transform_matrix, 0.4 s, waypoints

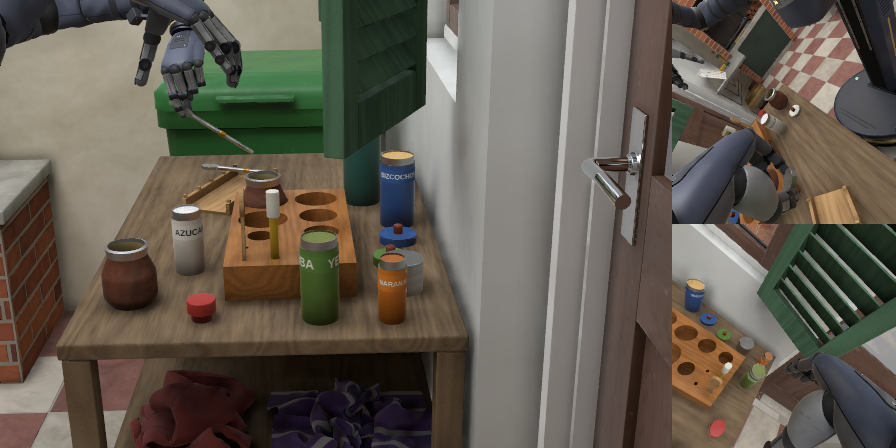R 495 -119 1082, 0 0 -100, 100 0 0, 96, tips 15 -12 123, 21 106 124, 4 106 125, -13 107 122, -28 104 102. L 421 363 927, 15 -3 -99, 16 99 0, 9, tips 15 -30 124, 16 -63 125, 7 -45 63, -10 -43 56, -22 -42 51. Base. Camera 660 -1322 1321, 2 94 -35, 100 -3 -1
right matrix: 0.001 1.000 -0.001 0.495 1.000 -0.001 0.000 -0.119 0.000 -0.001 -1.000 1.082; gripper: 0.096; thumb: 0.015 -0.012 0.123; index: 0.021 0.106 0.124; middle: 0.004 0.106 0.125; ring: -0.013 0.107 0.122; little: -0.028 0.104 0.102
left matrix: -0.976 0.160 0.151 0.421 0.158 0.987 -0.027 0.363 -0.153 -0.003 -0.988 0.927; gripper: 0.009; thumb: 0.015 -0.030 0.124; index: 0.016 -0.063 0.125; middle: 0.007 -0.045 0.063; ring: -0.010 -0.043 0.056; little: -0.022 -0.042 0.051
base: 0.000 0.000 0.000

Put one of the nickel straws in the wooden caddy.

right matrix: 0.001 1.000 0.001 0.495 1.000 -0.001 0.000 -0.119 0.000 0.001 -1.000 1.082
left matrix: -0.981 -0.172 -0.085 0.454 -0.170 0.985 -0.023 0.279 0.088 -0.008 -0.996 0.965; gripper: 0.000; thumb: 0.016 -0.040 0.121; index: 0.017 -0.053 0.122; middle: 0.007 -0.044 0.063; ring: -0.010 -0.042 0.057
